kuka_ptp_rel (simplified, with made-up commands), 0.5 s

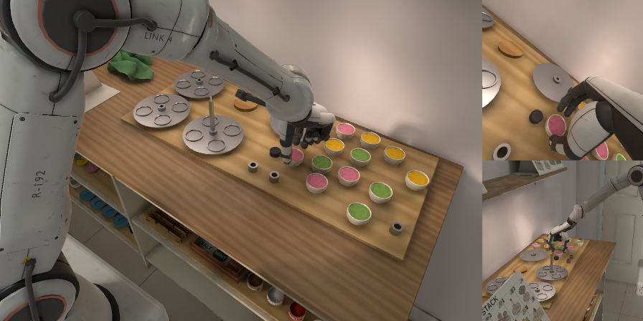R joints 15 22 109 32 18 -52, 683 -107 910, 1 0 -100, 100 0 1, 54, tips 21 29 176, 33 104 178, 9 105 177, -14 57 94, -30 56 84. Torso joints 505. Base. Camera 55 -348 1514, 60 39 -70, 55 -83 1

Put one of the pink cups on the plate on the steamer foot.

PTP_REL {A1 0.02, A2 2.01, A3 0.41, A4 6.35, A5 -2.10, A6 -5.46}
GRIP(60.6)
